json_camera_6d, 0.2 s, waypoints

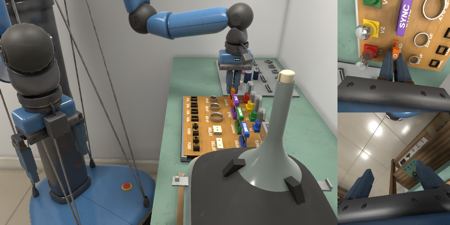R -215 92 561, 2 86 51, 66 -39 64, 94. L 203 -75 922, 2 86 50, -100 -1 5, 11. Base. Camera 1221, -2 -86 -51
{"right": {"position": [-0.215, 0.092, 0.561], "rotation": [-0.749, -0.325, 0.577, 0.662, -0.391, 0.639], "gripper": 0.094}, "left": {"position": [0.203, -0.075, 0.922], "rotation": [-0.052, 0.505, -0.861, -0.998, -0.011, 0.054], "gripper": 0.011}, "base": [0.000, 0.000, 0.000]}

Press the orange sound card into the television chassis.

{"right": {"position": [-0.215, 0.092, 0.562], "rotation": [-0.749, -0.324, 0.577, 0.662, -0.391, 0.639], "gripper": 0.094}, "left": {"position": [0.202, -0.078, 0.921], "rotation": [-0.052, 0.505, -0.861, -0.998, -0.011, 0.054], "gripper": 0.022}, "base": [0.000, 0.000, 0.000]}
